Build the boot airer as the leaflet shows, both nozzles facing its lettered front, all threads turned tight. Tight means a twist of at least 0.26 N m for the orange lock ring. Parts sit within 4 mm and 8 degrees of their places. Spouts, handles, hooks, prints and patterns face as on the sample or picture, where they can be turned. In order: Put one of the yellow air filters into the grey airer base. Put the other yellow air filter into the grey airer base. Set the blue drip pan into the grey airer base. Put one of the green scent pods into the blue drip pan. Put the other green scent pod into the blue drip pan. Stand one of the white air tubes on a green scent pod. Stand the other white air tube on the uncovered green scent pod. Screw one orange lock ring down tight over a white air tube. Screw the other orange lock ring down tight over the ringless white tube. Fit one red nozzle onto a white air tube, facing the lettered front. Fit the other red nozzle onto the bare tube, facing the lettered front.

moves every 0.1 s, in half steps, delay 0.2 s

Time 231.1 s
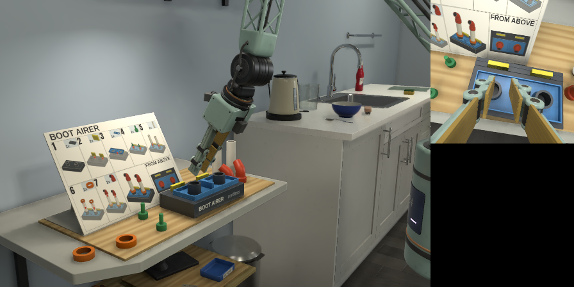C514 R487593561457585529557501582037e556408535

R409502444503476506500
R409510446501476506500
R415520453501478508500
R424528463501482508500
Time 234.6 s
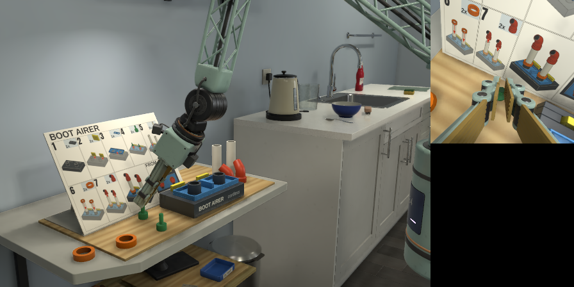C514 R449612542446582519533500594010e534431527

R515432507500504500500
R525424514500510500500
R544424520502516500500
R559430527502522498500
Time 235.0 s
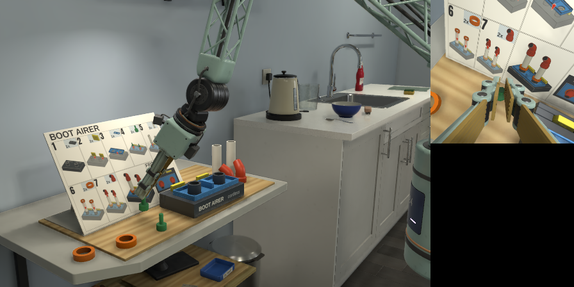C514 R450603543445582519534501594010e539424527

R571442534502524498500
R580454537502524498500
R584470541502524498500
R586482540502524498500
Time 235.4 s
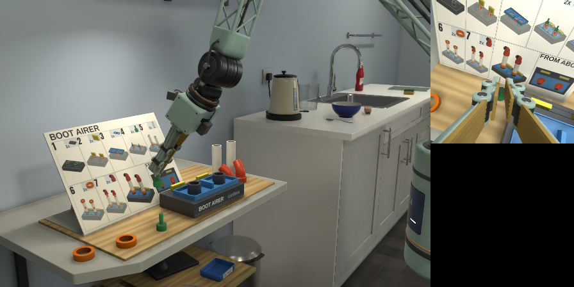C514 R462588548448581527547501588010e552411526

R578502539502522498500
R563520532502518498500
R538532521502512498500
R521532510
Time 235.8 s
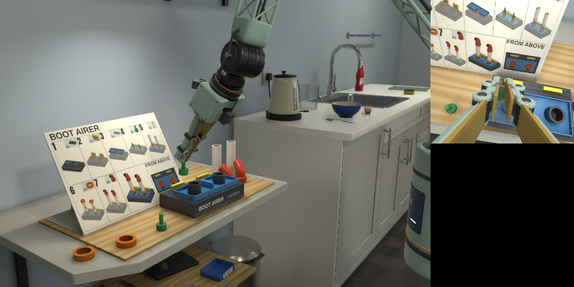C514 R480583556453581534560501580010e560404528

R508520503
R502508502502502496500
hold
hold
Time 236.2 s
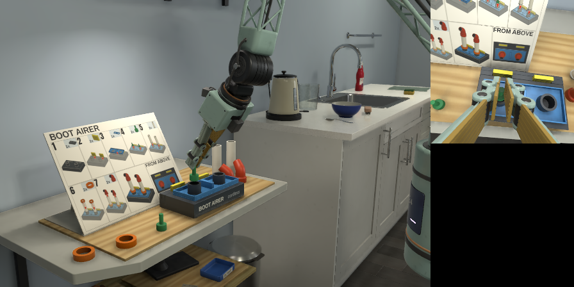C514 R485589559455581537564501577010e556407528

hold
R498502500
R498504500
R498508500498500502500
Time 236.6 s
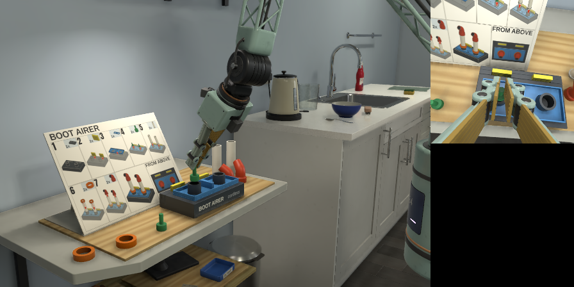C514 R485589559457582537564499576010e556407528

R500510500
R500512500
R500512500
R500510500
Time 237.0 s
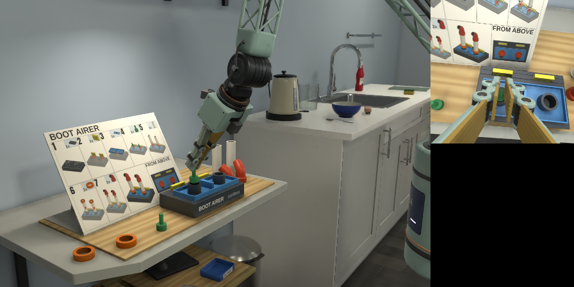C514 R485591559456582537564501576010e555408528

R500512500
R500510500
R500510500
R500510500
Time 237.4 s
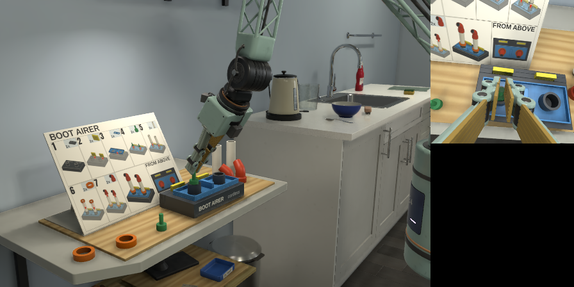C514 R485593559456582537564501576010e553410528

R500512500
R500512500
R502512500
R502512500
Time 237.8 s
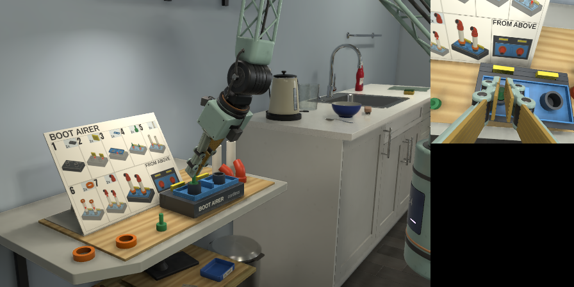C514 R485596559456582537564501576010e551412528

R500512500
R500510500
R500510500
R500510500
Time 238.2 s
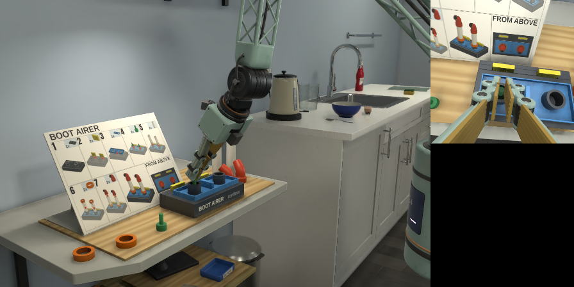C514 R485598559456582537564501576010e549414528

hold
R500500500
hold
hold
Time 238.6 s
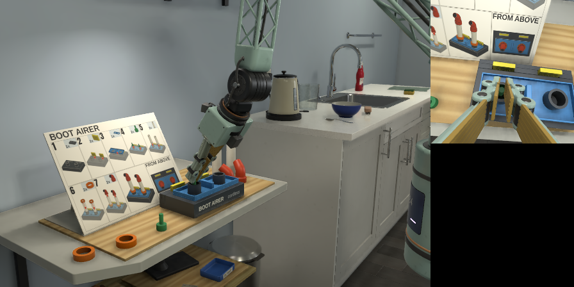C514 R485600559456582537564500577010e548415528

hold
hold
hold
R500500500500500500516
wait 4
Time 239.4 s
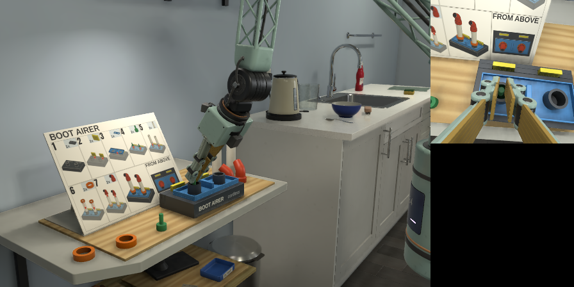C514 R485600559456582537564501577019e548415528

hold
R506478495
R507458485
R498448458500496498500
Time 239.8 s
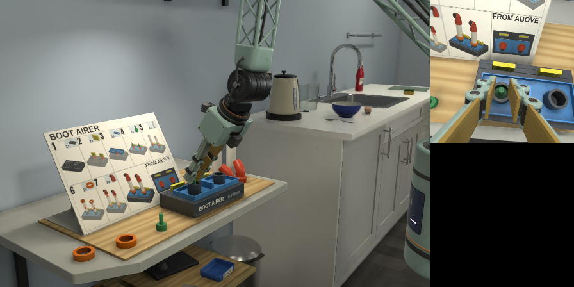C514 R485599559456582537564501576026e548415528

R482460433498492496520
R466474415497488494500
R457492407497486494500
R451510406495486494500
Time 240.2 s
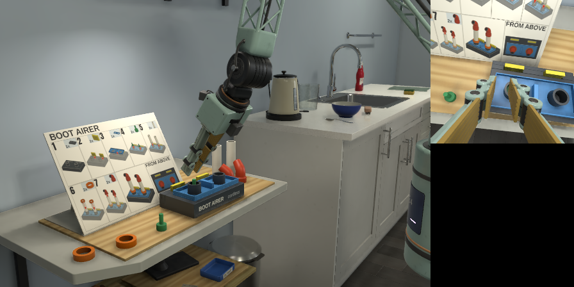C514 R483590549455583534561500579031e556407523

R450518410495486494500
R451530422496484496500
R454542436496486496500
R466544461496490498500
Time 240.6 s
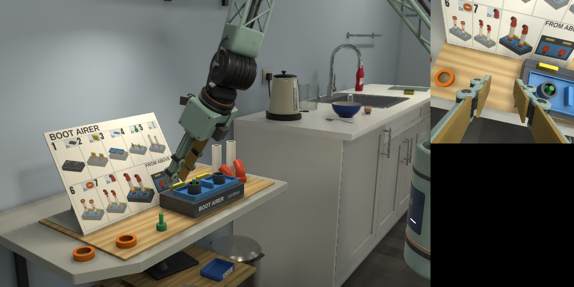C514 R473592529457585529553498585046e554409512

R478538482496494500500
R489522495
hold
hold
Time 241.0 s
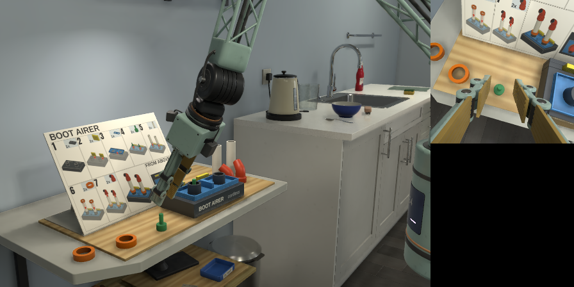C514 R467601521457587525548498587046e547417507

hold
R496510502498500500484
R494520505
R491534507
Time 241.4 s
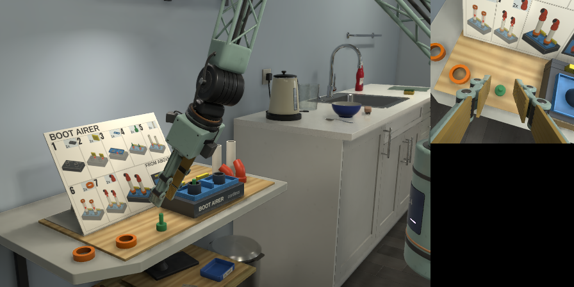C514 R467601521456587524548500588046e547418508

R491540507
R490534505
R494524503498500502500
R498514502
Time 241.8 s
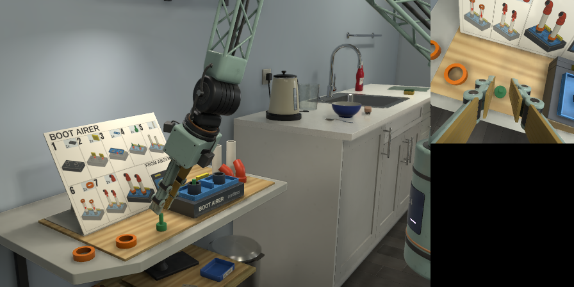C514 R465609523457587524548500588030e542423508

R498510502
hold
R500502500
hold
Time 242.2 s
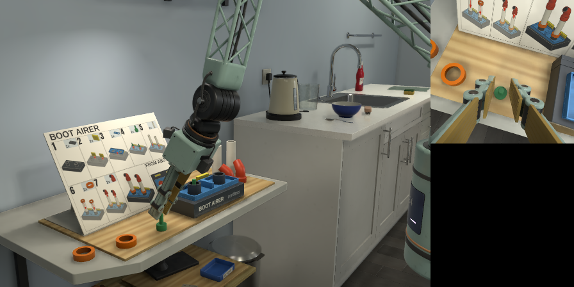C514 R464612523456587523548501588030e539426509

R500500500500498500479
hold
R500500500500500500500
hold
hold
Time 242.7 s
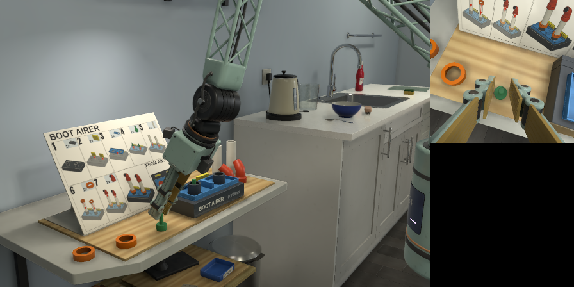C514 R464612523456587523547501588029e539427509

R500500500500500500497
hold
R500500500500500500497
hold
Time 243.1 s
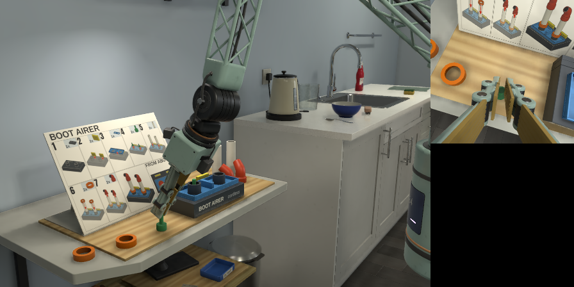C514 R464612523456587523548501588010e539427509

hold
R502478500
R506452503
R525432514500504500500
R545430528500506500500
R560434543500510498500
